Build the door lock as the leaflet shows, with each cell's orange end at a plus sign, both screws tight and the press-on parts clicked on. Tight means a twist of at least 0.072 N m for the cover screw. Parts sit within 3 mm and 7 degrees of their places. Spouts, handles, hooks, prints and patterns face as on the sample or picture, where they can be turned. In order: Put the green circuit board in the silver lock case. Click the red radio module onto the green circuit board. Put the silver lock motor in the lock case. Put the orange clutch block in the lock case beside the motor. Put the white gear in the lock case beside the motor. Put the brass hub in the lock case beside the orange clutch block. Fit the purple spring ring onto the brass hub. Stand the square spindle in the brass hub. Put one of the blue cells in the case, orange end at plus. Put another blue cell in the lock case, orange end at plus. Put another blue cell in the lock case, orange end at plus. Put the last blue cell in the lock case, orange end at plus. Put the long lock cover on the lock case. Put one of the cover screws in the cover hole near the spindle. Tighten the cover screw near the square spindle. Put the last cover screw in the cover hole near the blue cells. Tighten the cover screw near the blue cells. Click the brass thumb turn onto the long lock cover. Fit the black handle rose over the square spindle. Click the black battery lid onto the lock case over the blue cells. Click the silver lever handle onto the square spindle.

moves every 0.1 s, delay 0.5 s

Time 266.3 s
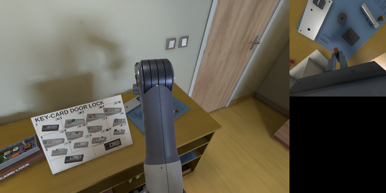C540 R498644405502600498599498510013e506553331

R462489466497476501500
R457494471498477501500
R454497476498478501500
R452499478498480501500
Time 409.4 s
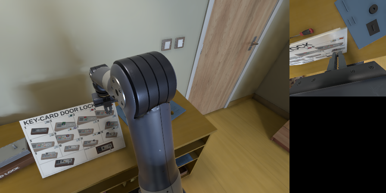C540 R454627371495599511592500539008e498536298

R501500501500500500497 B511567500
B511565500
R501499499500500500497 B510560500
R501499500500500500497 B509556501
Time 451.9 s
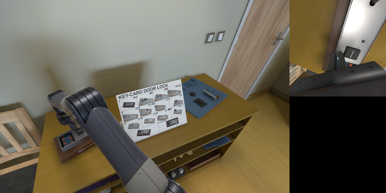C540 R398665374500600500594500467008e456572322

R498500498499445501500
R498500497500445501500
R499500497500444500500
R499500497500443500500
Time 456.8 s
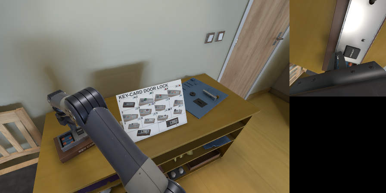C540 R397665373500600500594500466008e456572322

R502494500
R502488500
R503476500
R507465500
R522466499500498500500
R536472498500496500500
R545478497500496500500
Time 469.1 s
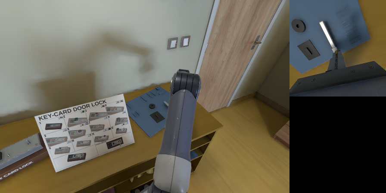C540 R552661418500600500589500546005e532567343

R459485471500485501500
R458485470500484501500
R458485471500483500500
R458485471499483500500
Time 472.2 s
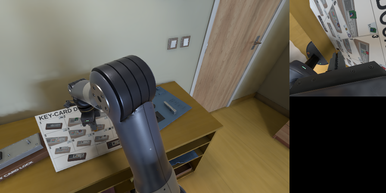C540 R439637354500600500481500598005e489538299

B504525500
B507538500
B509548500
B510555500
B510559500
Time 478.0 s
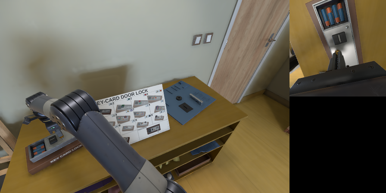C540 R387658358500600500439500579005e452569314

R501499500
R501501500
R501502500
R501502500
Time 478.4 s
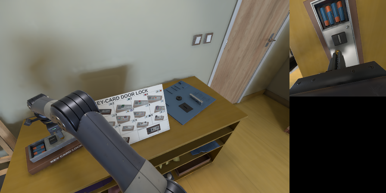C540 R387660358500600500439500579005e452569314

R502502500
R502502499
hold
R501500500
hold
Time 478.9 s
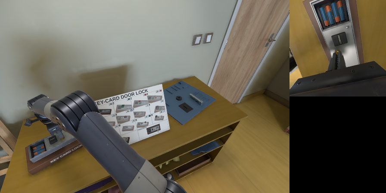C540 R387660358500600500439500579005e452569314

hold
R501502500
R501504500
R501506500
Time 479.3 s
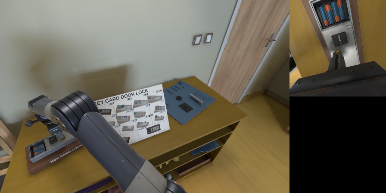C540 R387661358500600500439500579005e452570314

R501508499
R501511499
R501513499
R501514500
R501516500
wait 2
R501514500
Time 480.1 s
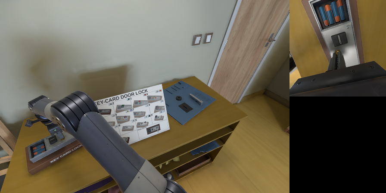C540 R387662359500600501439500579005e451570314

R501511500
R501509500
R501506500
R501504500
R501501500
R501499500500500500500
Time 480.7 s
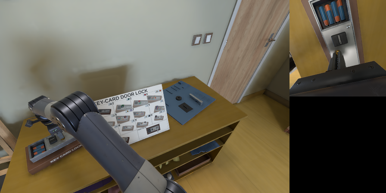C540 R387661359500600501439499579005e451570315

R501496500
hold
hold
R501496500500500500510
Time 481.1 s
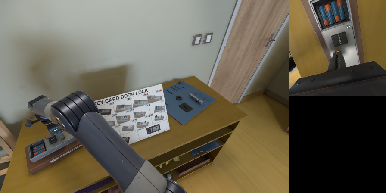C540 R387661359500600500439500579005e452570314

R501496500500500500507
hold
hold
hold
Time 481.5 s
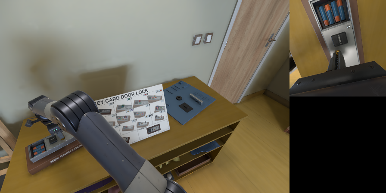C540 R388661358500600500439500579005e452569314

hold
hold
hold
R501500499
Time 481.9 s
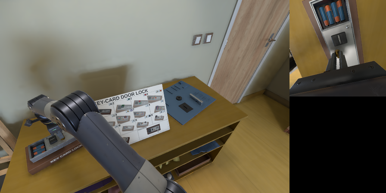C540 R387660359500600500439500579012e452569314

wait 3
R502493500
R502485500
R504475499500502500500
R510468498500504500500
R526468495500507500500
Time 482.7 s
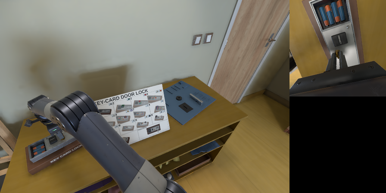C540 R387661358501600500439500579012e452570314

R541473492500511500500
R551480491500514500500
R555486490500516500500
R555490489500517500500
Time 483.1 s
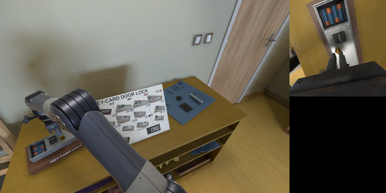C540 R388653358501600500441500581012e453567313

R555491490500518500500
R556491493500518500500
R555492496500518499500
R555494500500519499500
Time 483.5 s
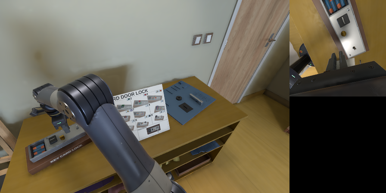C540 R409642354500600500459500591012e470549306

R555495504500519500500
R554496509499517500500
R553497514499516499500
R552498518500516499500
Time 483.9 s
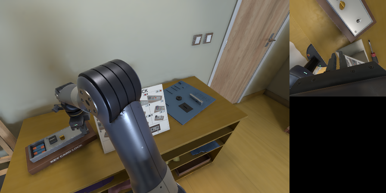C540 R430639351499600501482499598012e482541300

R549499520500514499500
R545500520500511500500
R537500516500508500500
R521499509501505499500
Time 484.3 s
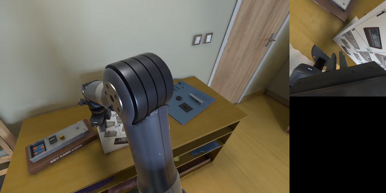C540 R454637353499600500509500600012e496535295

R507500503
hold
hold
hold
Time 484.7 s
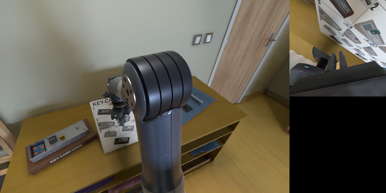C540 R476637361499600500530501595012e504534295

R500499500
B499497500
B498488500
B496476500
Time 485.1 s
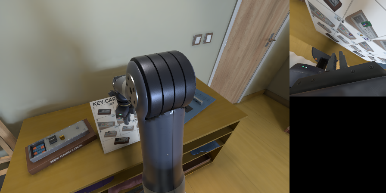C540 R478637362500600500531500595012e504534295

B494464500
B492455500
B491447501
B490441501
B489438500
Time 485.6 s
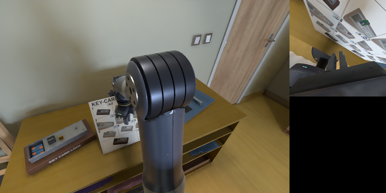C540 R478637362501600501531499595012e505534296

B489437500
B490441500
B490445501
B492453501
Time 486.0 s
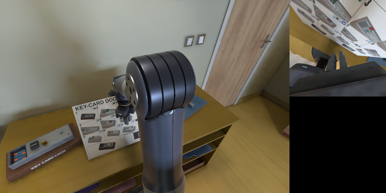C540 R478637362500600500531499595012e501534294

B494462500
B495473500
B497485500
hold
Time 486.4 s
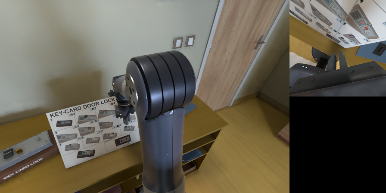C540 R477637362500600500531500595012e504534295

hold
hold
hold
hold
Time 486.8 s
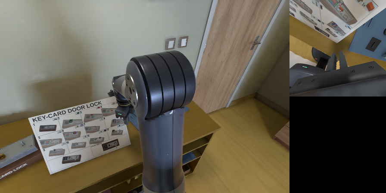C540 R477637362500600500531500595012e503534295

R503502506500501500540
R507506515500503500540
R511510525500506500540
R514513532500508500540
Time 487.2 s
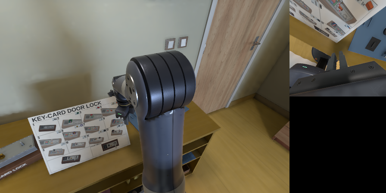C540 R478637362500600500531499595012e504534295

R516516538500510500533
R518517542500512500500
R519518543500514500500
R518517542501515500500
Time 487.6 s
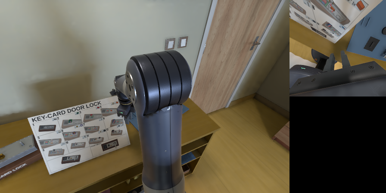C540 R480639367500600500534500594027e504535298

R518517542501515500500
R519517543501516500500
R519518544501516500500
R518518543500515500500
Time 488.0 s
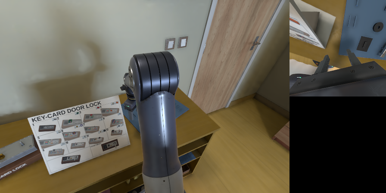C540 R487646384500600500550500587063e503541313

R518518543500515500500
R518518542501514500500
R518519541501513500500
R516521538501512500500
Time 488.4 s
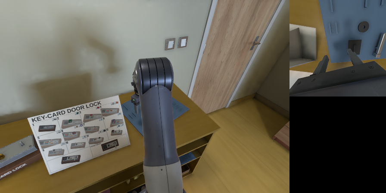C540 R496654403500600500569500573065e505551329

R513523531501509500500
R510524522500507500500
R505519511
R501514503
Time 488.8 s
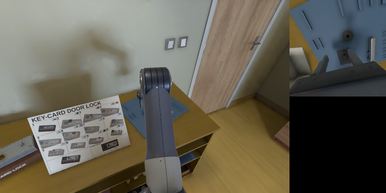C540 R505664424500600499584501554065e509570347

R500506499
hold
R500499499
hold
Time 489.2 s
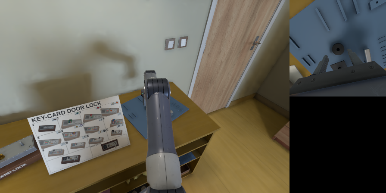C540 R509673434500600499590501544065e511583354

hold
hold
hold
R498499498
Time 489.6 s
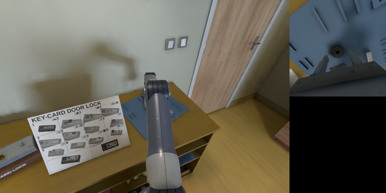C540 R509676434500600500590501544065e511585356

hold
hold
hold
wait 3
R500502499
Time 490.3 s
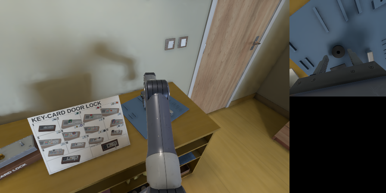C540 R509676434500600500590501545065e511585356

R501505499501500500500
R501506500
R501506500
R500507499
R500506499
R500506499
R501505500
R501503499
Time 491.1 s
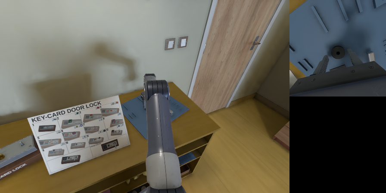C540 R509678434500600500590500545065e511586356

hold
R500499499
hold
R500499499500500500460
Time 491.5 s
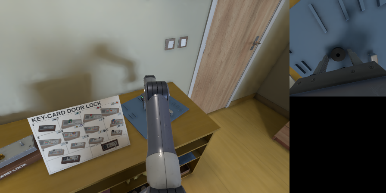C540 R509681434500600500590500545065e511588357

R500499499500500500460
R500499499500500500460
R500499499500500500460
R500499499500500500490
R500499499500500500490
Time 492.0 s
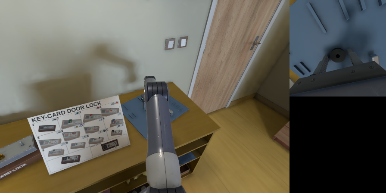C540 R509682434500600500590500545065e511588357

R500499499500500500490
hold
hold
hold
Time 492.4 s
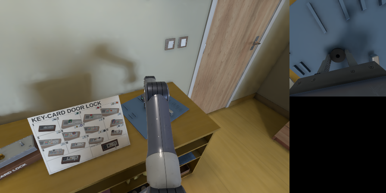C540 R509682434500600500590500545046e511588357

hold
R501494499
R500487499
R500478498
R499472495
R495466485500498500500
R490465473500496500500
R487467464500495500500
R486472459500495500500
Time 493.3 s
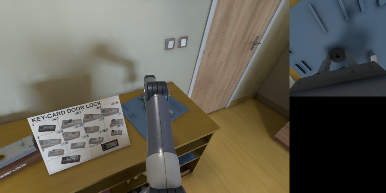C540 R509679434500600500590500545046e511585356

R485476457500494500500
R484477456500493500500
R485478456499494500500
R485478455499494500500
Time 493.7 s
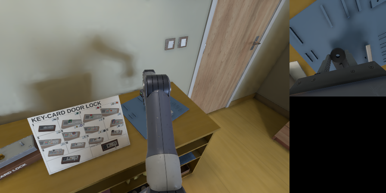C540 R506664426500600500588500548046e509569346

R484478455500494500500
R484478456499494500500
R485478457499494500500
R486479458499495500500
